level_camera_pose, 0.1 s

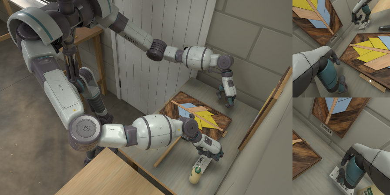R 346 993 535, 14 99 -6, 91 -15 -40, 3, tips 24 41 133, 27 75 135, 9 54 93. L 503 973 892, 0 100 0, -35 0 94, 28, tips 24 -25 133, 25 -92 135, 9 -54 93. Base. Camera 1897, 2 73 69, 100 -3 0
R587748384514599494591485460003t500500500i500500500m500500500 L626743473500600500465500594028t500500500i500500500m500500500 B500500500

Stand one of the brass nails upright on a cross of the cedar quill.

R587748384514599494590485460003
